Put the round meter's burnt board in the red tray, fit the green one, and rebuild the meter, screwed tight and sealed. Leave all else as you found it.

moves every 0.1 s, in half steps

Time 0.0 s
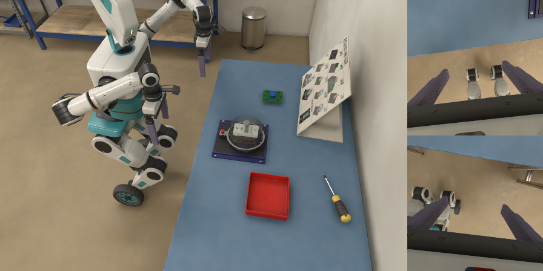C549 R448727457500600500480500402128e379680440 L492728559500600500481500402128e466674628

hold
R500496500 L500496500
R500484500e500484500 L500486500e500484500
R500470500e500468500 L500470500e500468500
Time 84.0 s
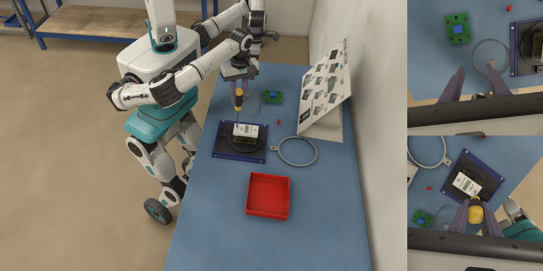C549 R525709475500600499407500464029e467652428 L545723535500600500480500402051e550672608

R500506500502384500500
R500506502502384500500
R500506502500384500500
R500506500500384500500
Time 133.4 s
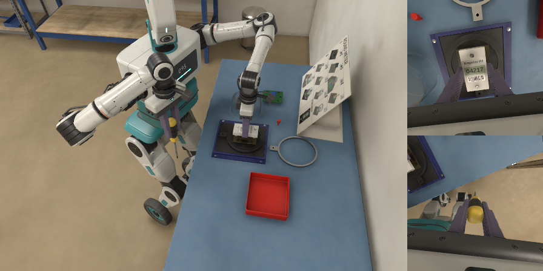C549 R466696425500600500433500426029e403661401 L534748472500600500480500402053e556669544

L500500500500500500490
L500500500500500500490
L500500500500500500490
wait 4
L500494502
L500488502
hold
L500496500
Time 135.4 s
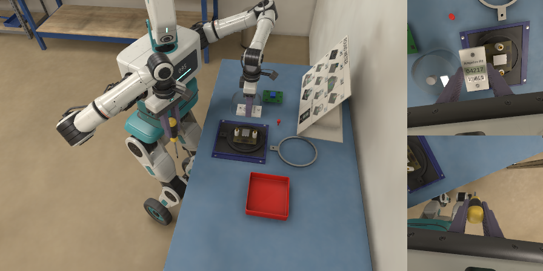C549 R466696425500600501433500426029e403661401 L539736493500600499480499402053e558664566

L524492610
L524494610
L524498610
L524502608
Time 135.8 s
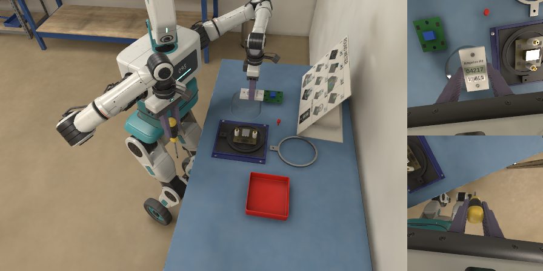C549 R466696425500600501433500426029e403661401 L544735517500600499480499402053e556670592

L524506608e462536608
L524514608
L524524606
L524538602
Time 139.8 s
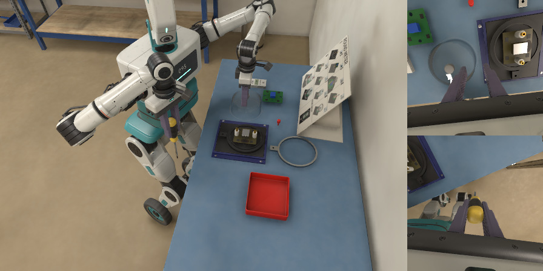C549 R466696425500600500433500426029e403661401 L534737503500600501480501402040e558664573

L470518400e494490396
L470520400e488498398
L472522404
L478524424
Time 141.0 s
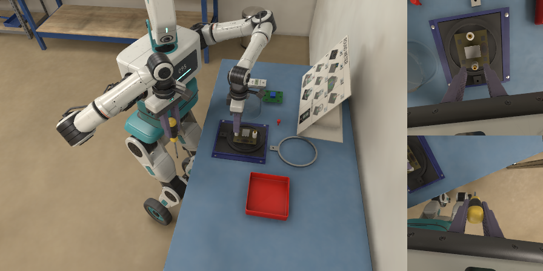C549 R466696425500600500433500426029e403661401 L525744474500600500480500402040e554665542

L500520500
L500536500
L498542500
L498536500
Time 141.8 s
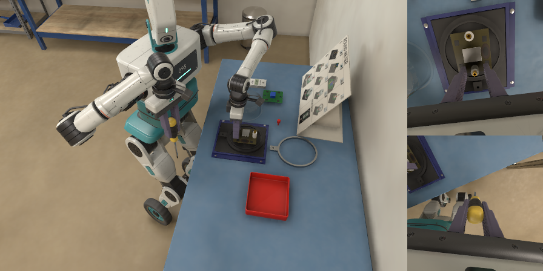C549 R466696425500600500433500426029e403661401 L525753474500600500480500402040e555670541

hold
hold
hold
hold
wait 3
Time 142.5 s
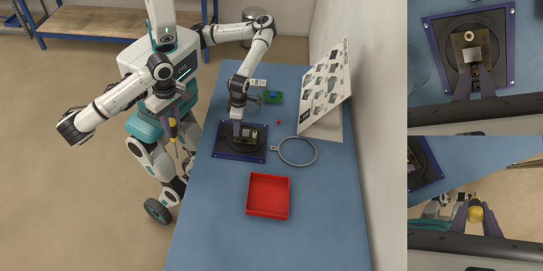C549 R466696425500600500433500426029e403661401 L525753474500600500480500402017e555670541

L500474500
L500448500e494470510
L504436502
L512440508
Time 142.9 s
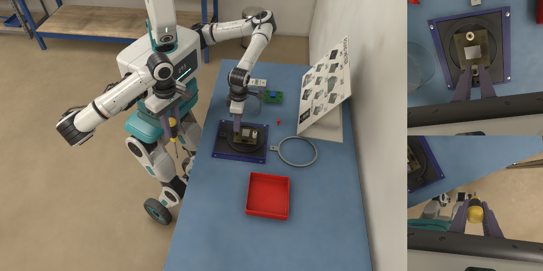C549 R466696425500600500433500426029e403661401 L525744474500600500480500402017e554665543

L540466524
L566496542
L580516552500500500500
L586524556e520520570
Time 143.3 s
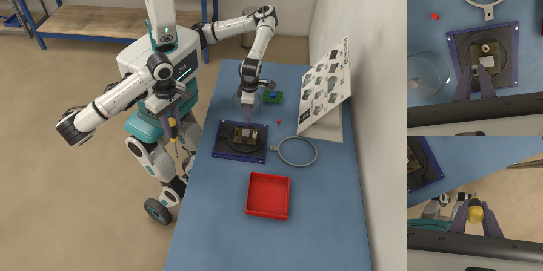C549 R466696425500600500433500426029e403661401 L537741482500600500480500402017e558666555

L588526556e514518568
L586526554
L586526554
L588526556
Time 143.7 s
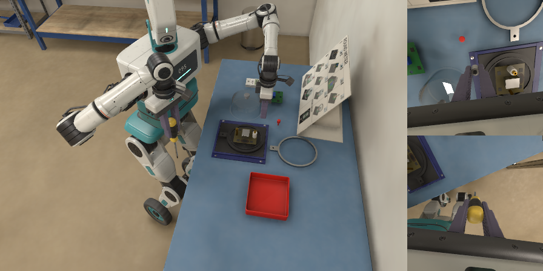C549 R466696425500600500433500426029e403661401 L557747494499600500480500402017e561671569

L588526556
L586528554
L586532554e500518536
L584532552e498514532
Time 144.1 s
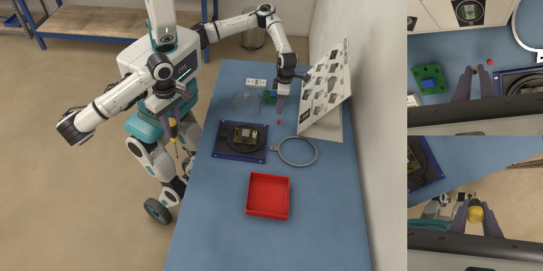C549 R466696425500600500433500426029e403661401 L576753506499600500480500402017e561677580

L574532548
L562532540
L536532522
L512530508
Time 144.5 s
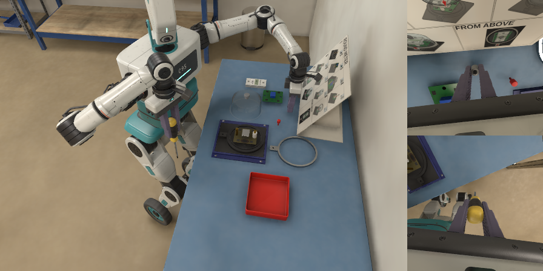C549 R466696425500600500433500426029e403661401 L589760515499600500480500402017e561681584

L502518500
hold
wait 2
L500500500500500500524
hold
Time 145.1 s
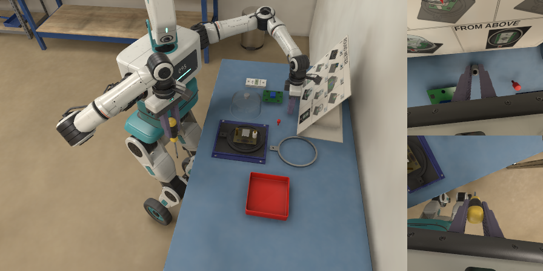C549 R466696425500600500433500426029e403661401 L590763515500600500480500402017e562682583

hold
hold
hold
hold
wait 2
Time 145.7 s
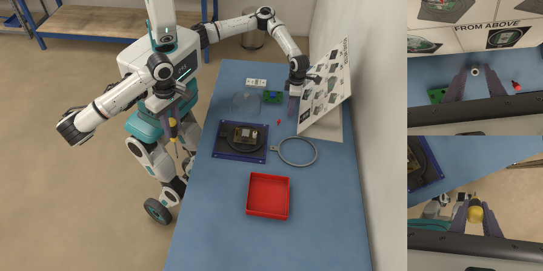C549 R466696425500600500433500426029e403661401 L590763515500600500480500402041e562682583

L498476500
L496452498
L488444488
L476448476
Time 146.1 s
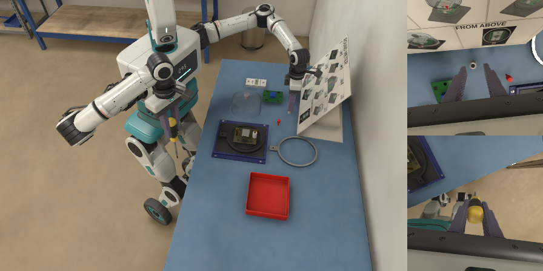C549 R466696425500600500433500426029e403661401 L588753513500600500480500402041e561679584

L454462456
L438476438e502476458
L430482430e502478448
R500500500 L428482430e500480444
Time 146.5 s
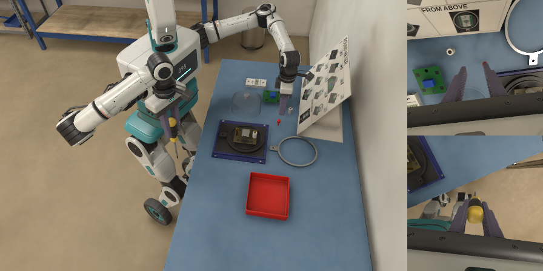C549 R466696425500600500433500426029e403661401 L574747500500600500480500402041e561674575

L428484432e498482442
L430484432e494480438
L430484430
L428482430
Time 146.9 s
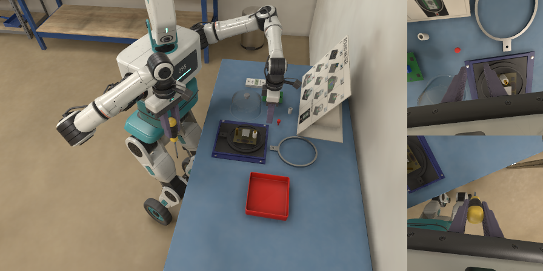C549 R466696425500600500433500426029e403661401 L558743484500600500480501402041e560670561

L428486430
L434492434
L448504448
L464514466
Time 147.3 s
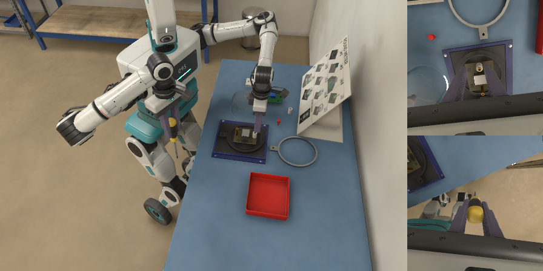C549 R466696425500600500433500426029e403661401 L545743472500600501480501402041e557668546

L482512482
L494504494
hold
hold
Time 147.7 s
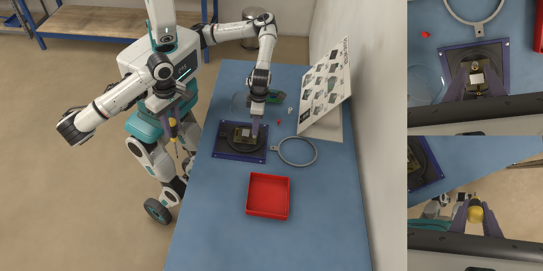C549 R466696425500600500433500426029e403661401 L543744470500600500480500402041e556669544

L500518500
L498538500
L500542502e504514498
L500536500e502510498
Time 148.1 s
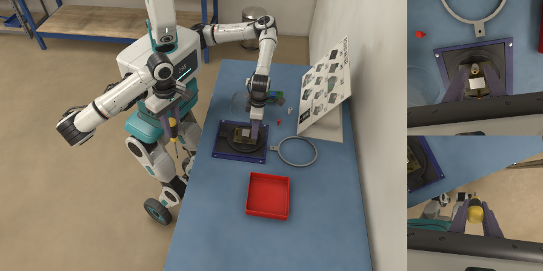C549 R466696425500600500433500426029e403661401 L543751470500600500480500402041e557672543

L500520500e502508498
L500508500e500500500
Le500498502
L500500500500500500460
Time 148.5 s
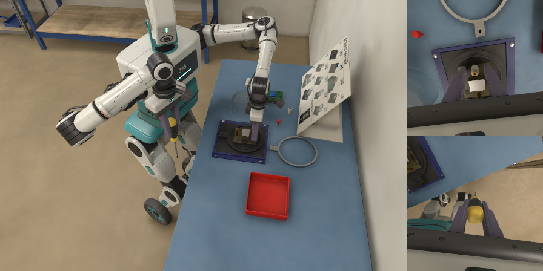C549 R466696425500600500433500426029e403661401 L543753470500600500480500402041e557672543

hold
hold
hold
hold
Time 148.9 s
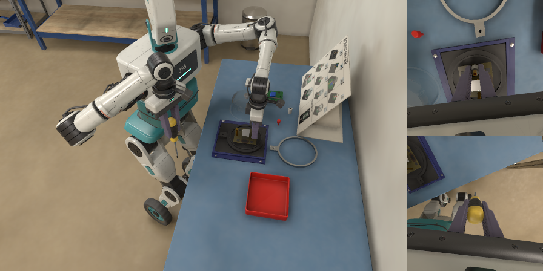C549 R466696425500600500433500426029e403661401 L543753470500600500480500402017e557672543

hold
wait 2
L500476500
L500452500
L502438502
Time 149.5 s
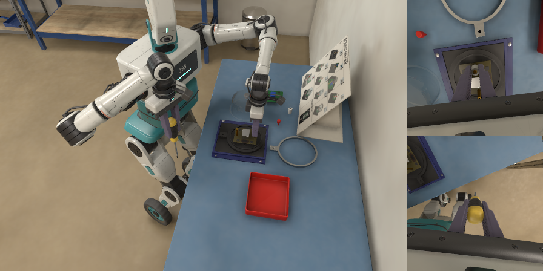C549 R466696425500600500433500426029e403661401 L543748470500600500480500402017e556670544

L508442506
L534468516
L560498528
L576520538
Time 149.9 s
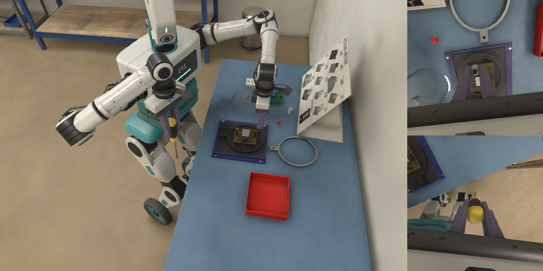C549 R466696425500600500433500426029e403661401 L550741474500600500480500402017e557668549

L580532542
L582536542e514520540
L584536542e510516536
L580540542
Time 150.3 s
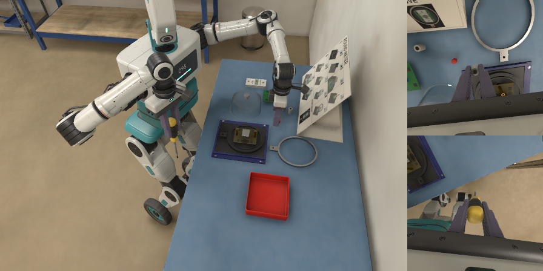C549 R466696425500600500433500426029e403661401 L569748483500600500480500402017e561673557

L576544540
L562548532
L544548522
L524542512
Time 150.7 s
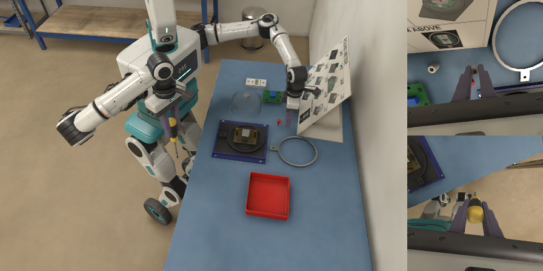C549 R466696425500600500433500426029e403661401 L582758490500600500480500402017e562680562

L508530504
L502516500
hold
hold
L498500500500500500524
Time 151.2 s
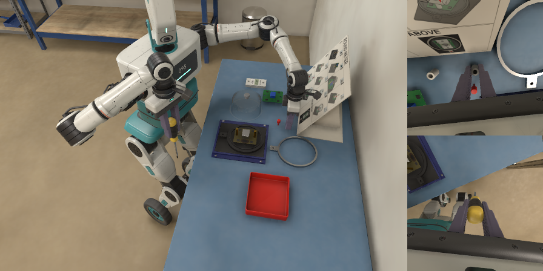C549 R466696425500600500433500426029e403661401 L583763491500600500480500402017e563682562

hold
hold
hold
hold
hold
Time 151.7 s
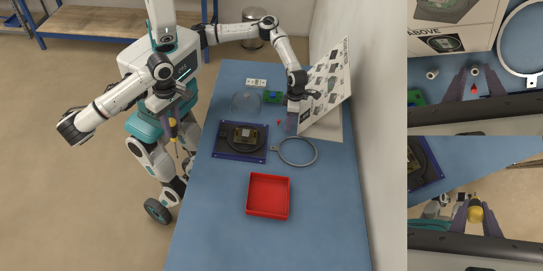C549 R466696425500600500433500426029e403661401 L583763491500600500480500402041e563682562

L488474494500500500520
L470450488
L444442478
L422448470
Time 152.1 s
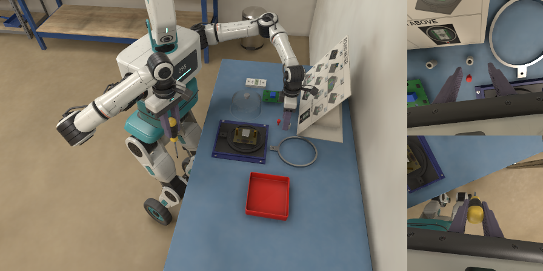C549 R466696425500600500433500426029e403661401 L576754488500600500480500402061e562677561

L410454466e490466478
L408456466e488466472
L406460466e486468466
L404470464e484472462
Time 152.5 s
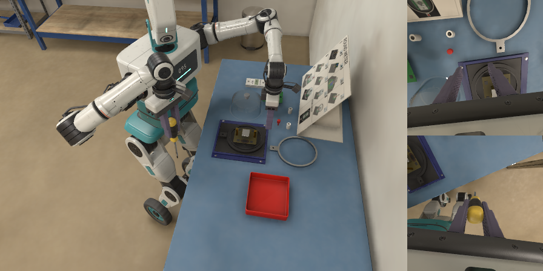C549 R466696425500600500433500426029e403661401 L556744481501600500480500402061e559670555

L404488462
L408508464
L428524474
L454532484
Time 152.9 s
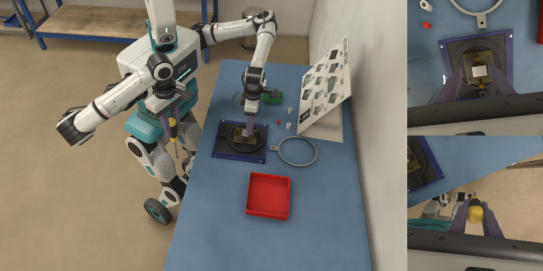C549 R466696425500600500433500426029e403661401 L537745473501600500480501402061e556668545

L478522492
hold
L500500500
hold
hold
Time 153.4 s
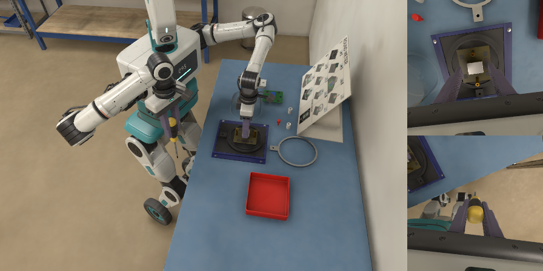C549 R466696425500600500433500426029e403661401 L534748472500600500480500402061e556669543

L500514500
L498526500
L498528500
L500524500
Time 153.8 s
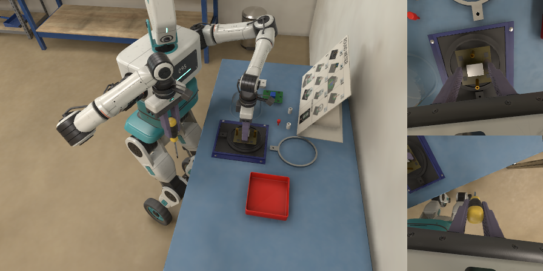C549 R466696425500600500433500426029e403661401 L534752472500600500480500402061e556671543

L500514500
hold
hold
L500500500500498500460
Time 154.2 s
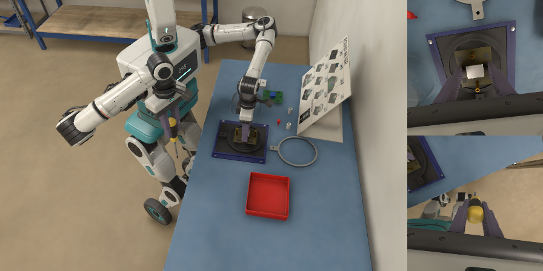C549 R466696425500600500433500426029e403661401 L534754472500600500480500402061e556672543

L500500500500498500460
L500500500500500500460
hold
L500500500500500500460
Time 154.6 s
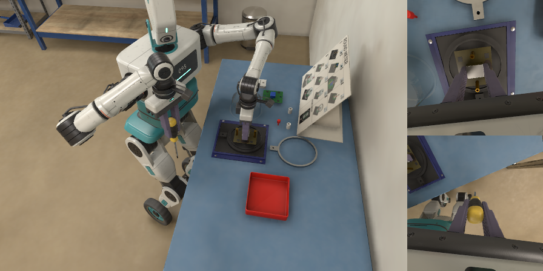C549 R466696425500600500433500426029e403661401 L534754472500600500481500402038e556672543

L500500500500500500462
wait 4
L500476500
L502454502
L510446512
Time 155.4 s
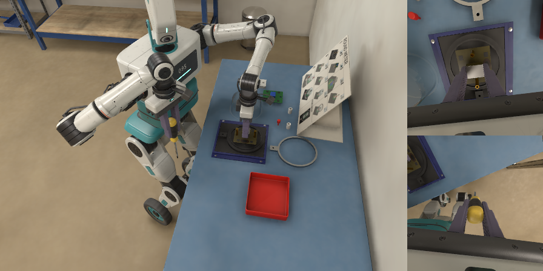C549 R466696425500600500433500426029e403661401 L534749472500600500481500402037e556670543

L522452526e502474536
L540474548e510484558
L552500566
L558522572
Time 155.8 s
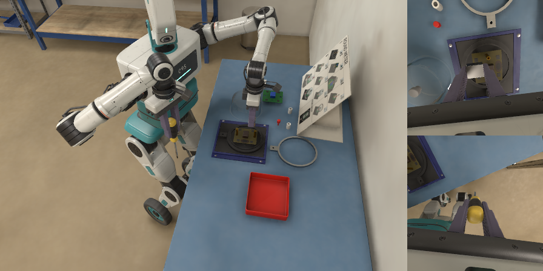C549 R466696425500600500433500426029e403661401 L542743482500600499481499402037e558667556

L558534572
L556540570
L556540570500502500500
L556540570e502522570
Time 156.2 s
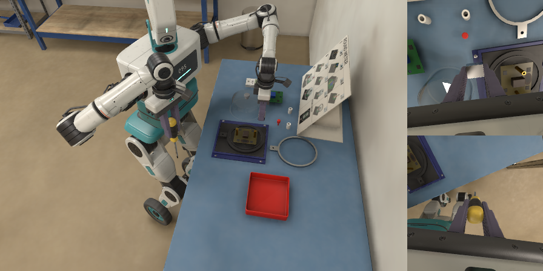C549 R466696425500600500433500426029e403661401 L555751498500600499480499402037e561674573

L554540568e498520562
L548536558e496520552
L538536546
L522532526
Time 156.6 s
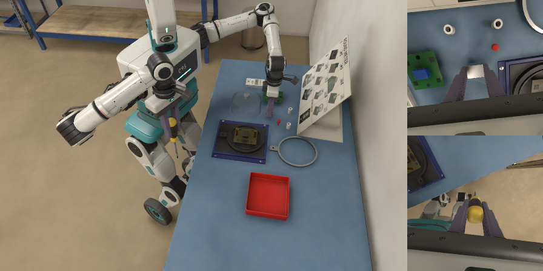C549 R466696425500600500433500426029e403661401 L565760511499600499480499402037e561678585

L506528508
L500516500
hold
hold
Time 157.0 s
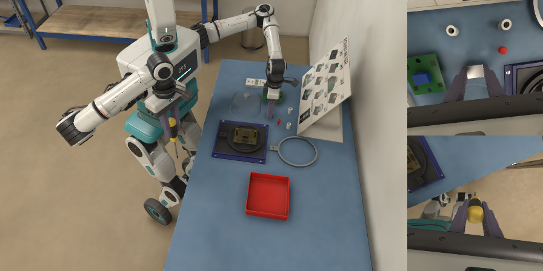C549 R466696425500600500433500426029e403661401 L566763512500600500480500402037e561680585

L500502500500500500524
hold
hold
hold
hold
